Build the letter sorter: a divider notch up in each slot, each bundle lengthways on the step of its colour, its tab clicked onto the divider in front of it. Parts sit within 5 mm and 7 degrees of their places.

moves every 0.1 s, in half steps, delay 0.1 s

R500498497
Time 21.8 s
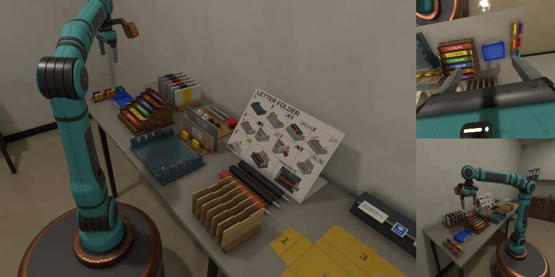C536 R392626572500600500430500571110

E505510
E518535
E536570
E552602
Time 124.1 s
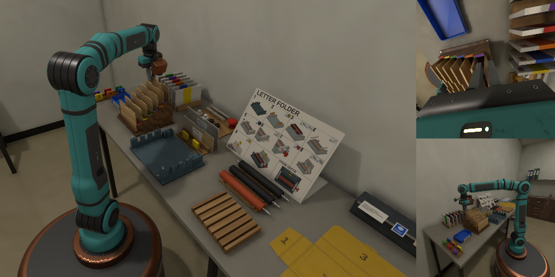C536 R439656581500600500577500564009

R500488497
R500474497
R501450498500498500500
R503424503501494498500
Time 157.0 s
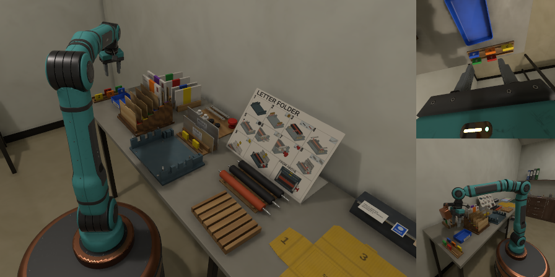C536 R381662601487598517423500436054

R470598517
R489584504
R500558497502500501500
R501532496
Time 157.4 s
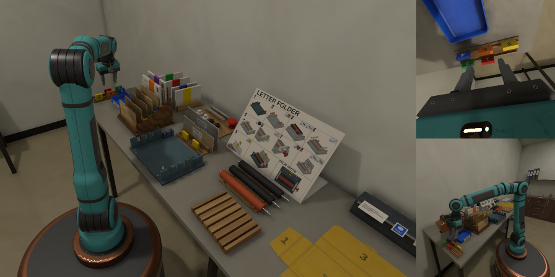C536 R375678605485597518423500436054

R501514496
hold
hold
R500498500
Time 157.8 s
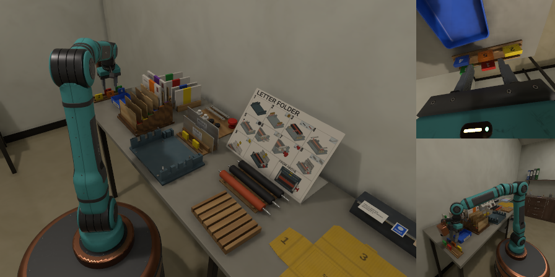C536 R375681604485597518423500436054

hold
R500508497
R498522496
R499538494
R498544496
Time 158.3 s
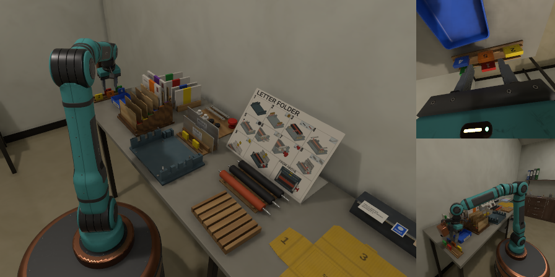C536 R375684604485597519423500436054

R498536496
hold
hold
hold
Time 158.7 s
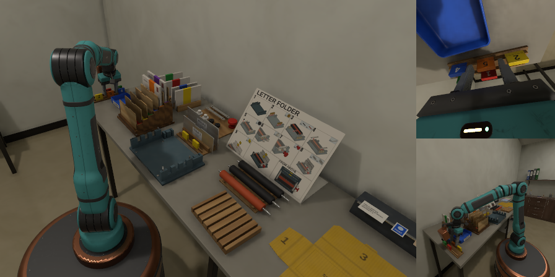C536 R375690604485597518423500436054

R501496498502500501460
R501498498500500500460
R500498497500500500460
R500498497500500500490
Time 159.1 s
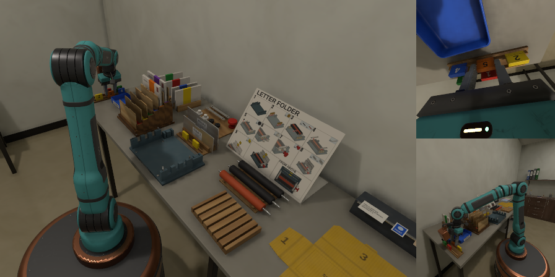C536 R375690604485597519423500436039

R500498497500500500490
R500498497500500500490
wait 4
R500482497
R500462497
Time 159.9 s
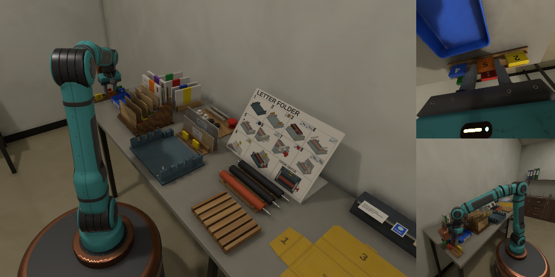C536 R375690604485597518423500436039

R501426498
R500398497
R501376498
R505370494500504500500
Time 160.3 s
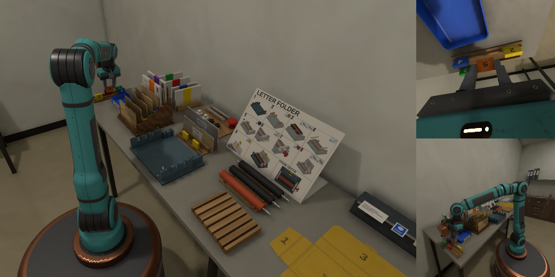C536 R375677604485597518423500436039

R520378483500516500500
R538394469500528500500
R552420460500538500500
R558438453500544500500
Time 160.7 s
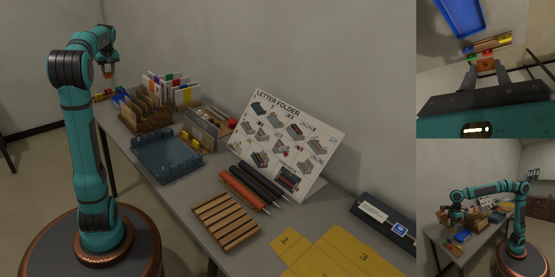C536 R379657601487597520417500445039

R560454452500546500500
R563460449501546498500
R565466450501546498500
R565468449501546498500
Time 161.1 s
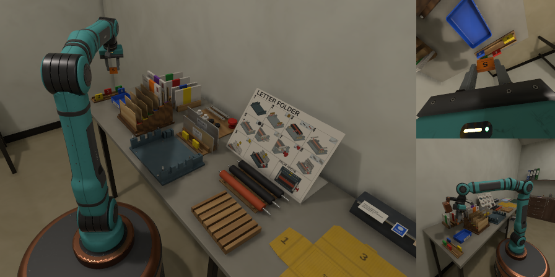C536 R390649593493597523405500470039

R564470447500546500500
R566472446500546500500
R565472446500546500500
R567472446500546498500
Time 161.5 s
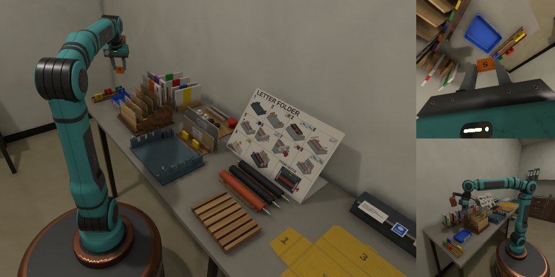C536 R402644584499597524400499498039

R567472447500546498500
R567472446500546498500
R566472445500546500500
R565470445500546500500
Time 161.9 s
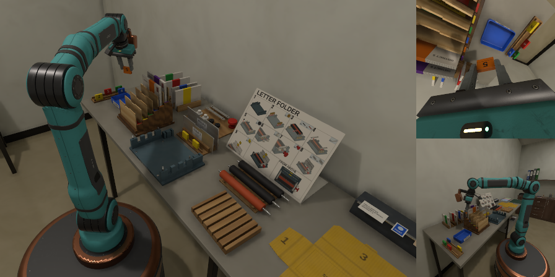C536 R412640576505597524403500523039

R567472445500546500500
R567474446499546498500
R567478446499546498500
R567482443499546498500
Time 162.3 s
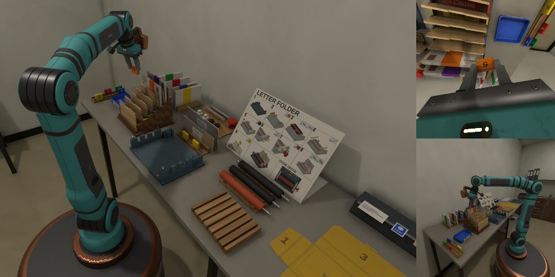C536 R426635565512597521415499553039

R562488446499542498500
R554502452499536498500
R537528467499528499500
R523552480500520500500
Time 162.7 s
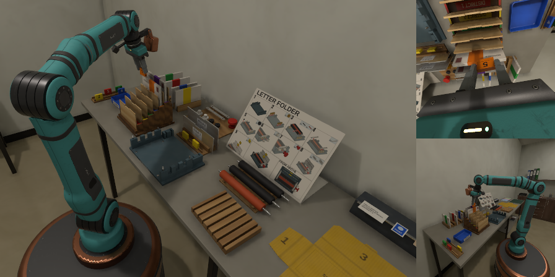C536 R436634557517597517431500572039

R513568495
R509568502500504500500
R506556505
R503538503
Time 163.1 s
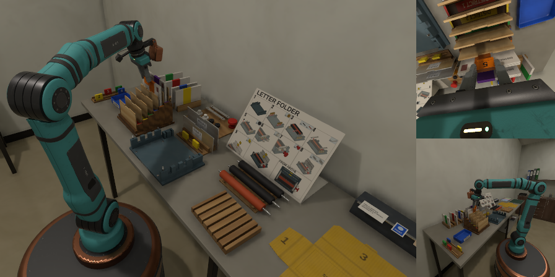C536 R439646556518597515436500577039

R503520500
hold
hold
hold
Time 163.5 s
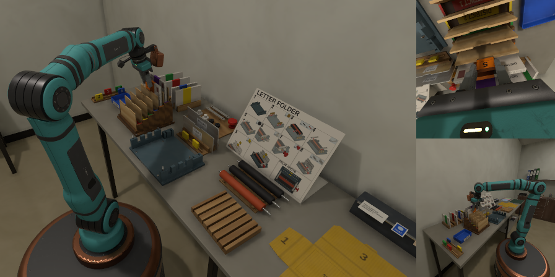C536 R440650556519597516436500577039

hold
R500502497
R500506497
R500510497
R500510497
R498512499
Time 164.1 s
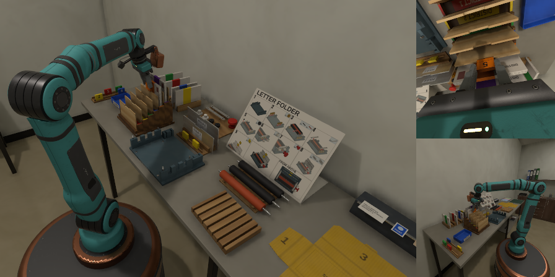C536 R440651556519597515436500577039

R498510499
R498512499
R500510497
R500512497
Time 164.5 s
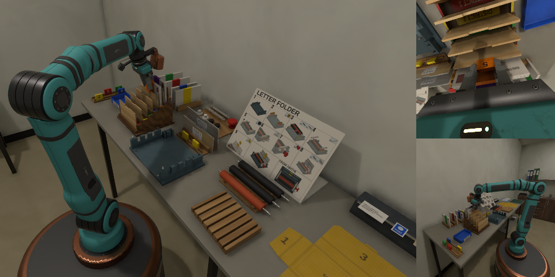C536 R440654556519597516436500577039

R500512497
R500514497
R500516497
R498498499500500500500
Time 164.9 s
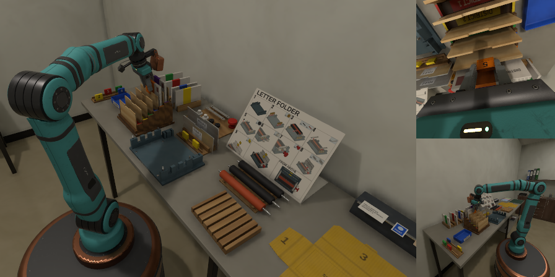C536 R440654556519597516436500577039

hold
hold
R500498497
hold
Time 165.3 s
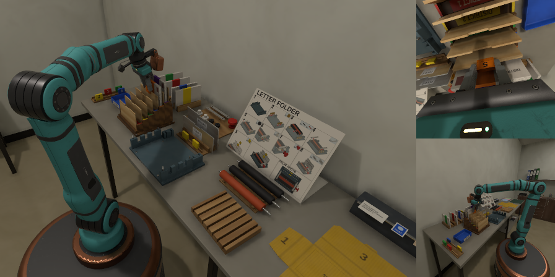C536 R440654556519597516436500577039

hold
R500498497499500502510
R500498497499500502509
R500496497
hold
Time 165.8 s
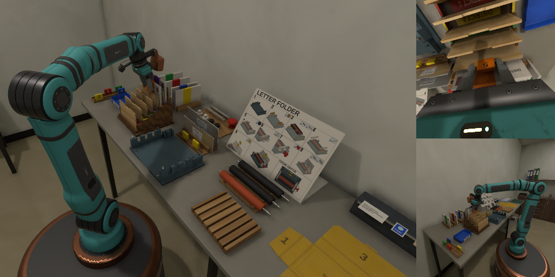C536 R440655556518597515436500577048

R497492497
R497482497
R494464495
R494434492
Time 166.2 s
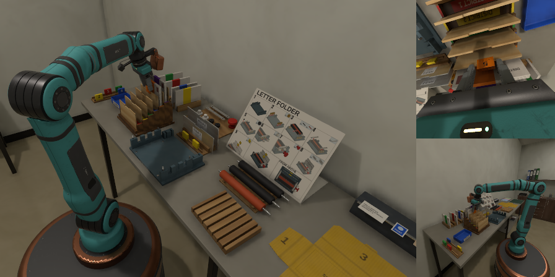C536 R439653556518597515436500577048

R495412496
R514414514499502502500
R534434537496502505500
R559468560494502508500
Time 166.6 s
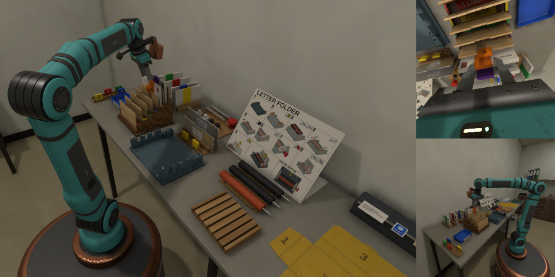C536 R441638558518597515436500577048

R572494576492504509500
R580516582492504509500
R581528584492504509479
R580534582492504509500
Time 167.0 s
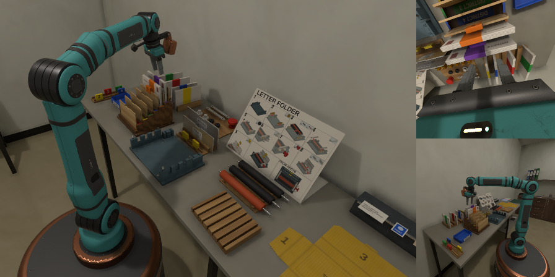C536 R454639572512599509438500578048

R579538581493504509500
R578542579493504509500
R577546577493504509500
R571552575493504510500
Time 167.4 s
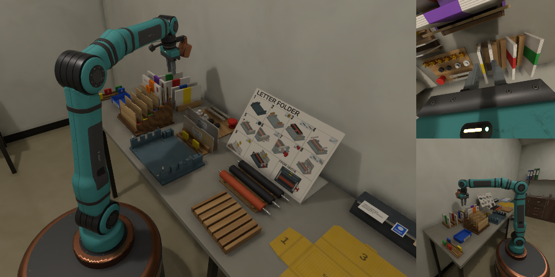C536 R468647587506600504440500580027

R567560568494504508500
R552564554495502506500
R539562538496502505500
R521550518
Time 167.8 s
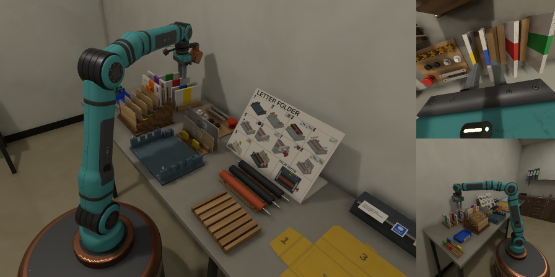C536 R479658598501600500441500581027

R510534507
R503516500
hold
hold
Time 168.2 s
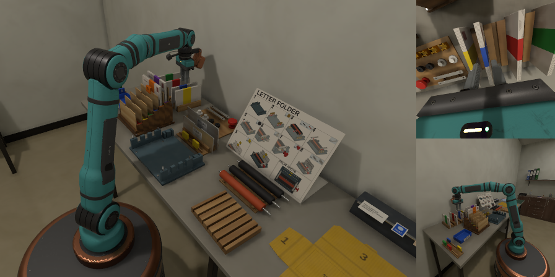C536 R480663599500600500442500581027

hold
R498510499
R498524499
R498534499
R500532497
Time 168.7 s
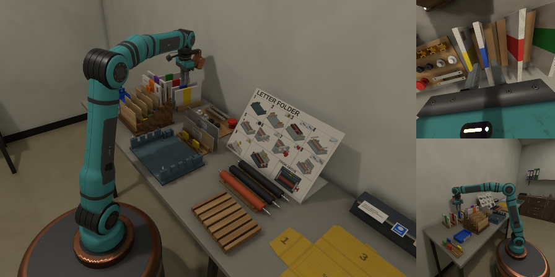C536 R480666599501600500442500581027

R500522497
hold
R500500497
hold
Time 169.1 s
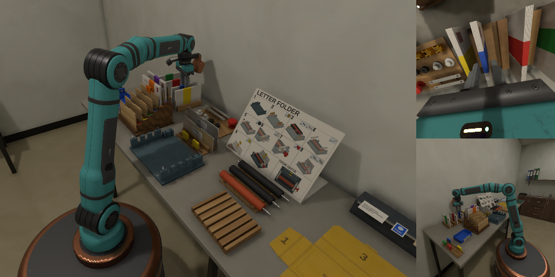C536 R480670600500600500442500581027

R500496497500500500473
R500496497
hold
hold
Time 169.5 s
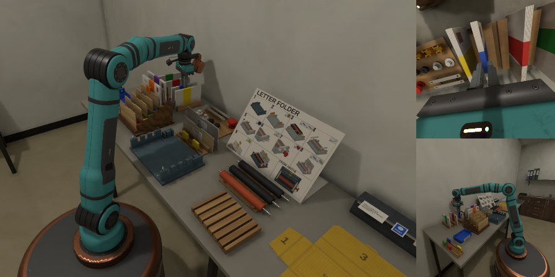C536 R480670599500600500442500581010

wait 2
R500482497
R500464497
R500432497
R500406497
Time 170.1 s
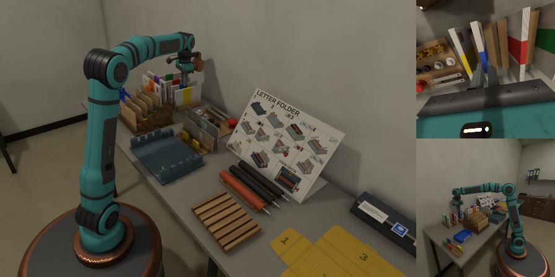C536 R480665599501600500442500581010

R500382497
R500370497
R500366497
R500366497
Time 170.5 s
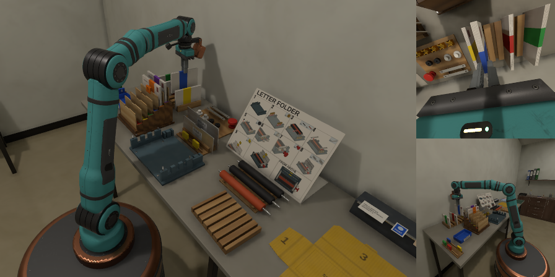C536 R480643599501600500442500581010

R499366494
R496370492500496500500
R485392479500482500500
R472418467499468502500
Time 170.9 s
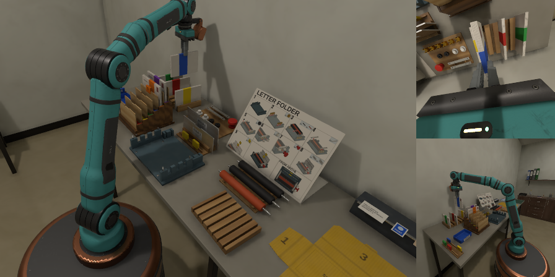C536 R479621598501600500439500579010

R460446457499458502500
R458462453502456501500
R457476452501456501500
R458480452500456500500
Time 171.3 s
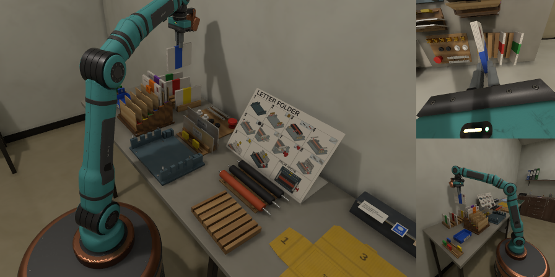C536 R472613591500600500420500561010

R455484451500456500500
R455486450500454500500
R455490449500454500500
R456492450500454500500
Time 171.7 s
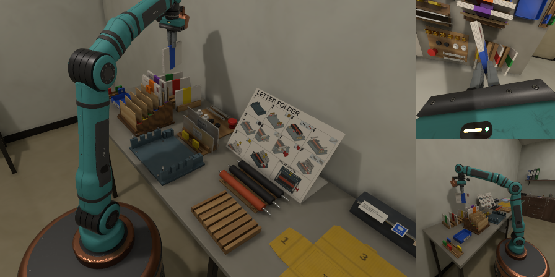C536 R464612583500600500407500536010

R455492451500456500500
R456492451501456502500
R453492449500456502500
R456494450500454500500
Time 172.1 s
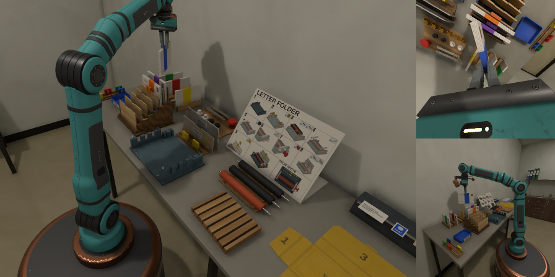C536 R456611574500600500400500509010

R455494450500454500500
R455494451500454500500
R455496449500456500500
R454498450500456500500
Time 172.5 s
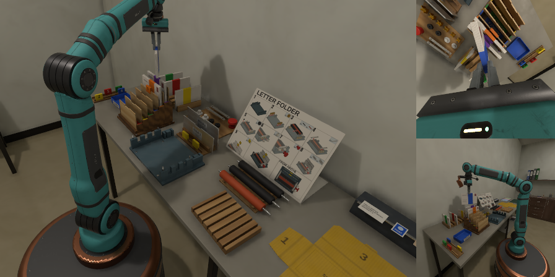C536 R448610566500600500402500481010

R455498450500456500500
R455502451499454502500
R458506451501456503500
R459514454502456501500
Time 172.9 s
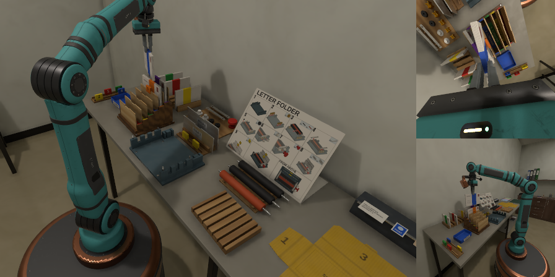C536 R440611558500600500411500454010

R467532463500462500500
R479554476500468500500
R496574492500480500500
R504582501
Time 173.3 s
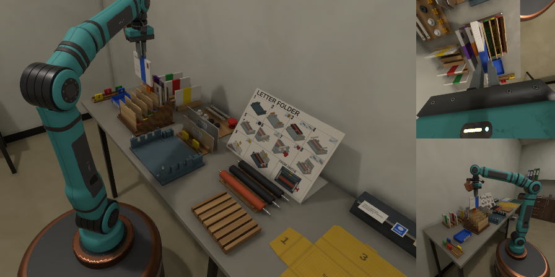C536 R436620553500600500423500437010

R506568502
R504546501500500500500
R503520500
R501506498
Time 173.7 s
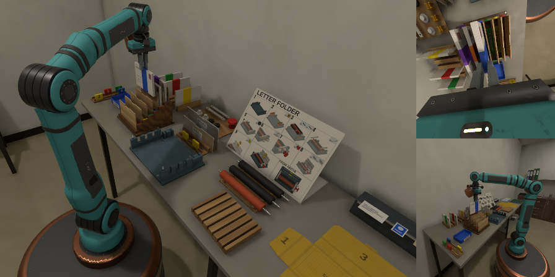C536 R437630554500600500423500436010

hold
hold
R500512497
R500528497
R500550500
